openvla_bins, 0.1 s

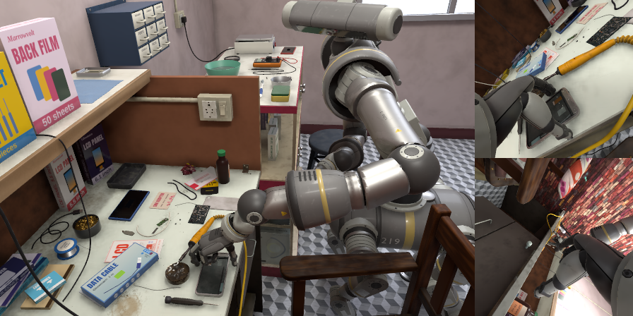R 163 87 1076, -99 10 7, -1 51 -86, 53, tips 13 -5 104, 13 84 105, 5 37 62, -9 34 55, -18 33 51. L -51 243 825, 4 86 51, 99 2 -12, 75, tips 12 5 104, 20 -82 106, 5 -83 105, -8 -34 55, -18 -33 50. Camera 1386, -6 -86 -50

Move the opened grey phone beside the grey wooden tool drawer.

128 128 128 128 128 128 167 128 128 128 128 128 128 128 128 128 128 128 128 128 128 128 128 130 125 128 128 128 237 128 128 128 128 128 128 128 128 128 128 128 128 128 128 128
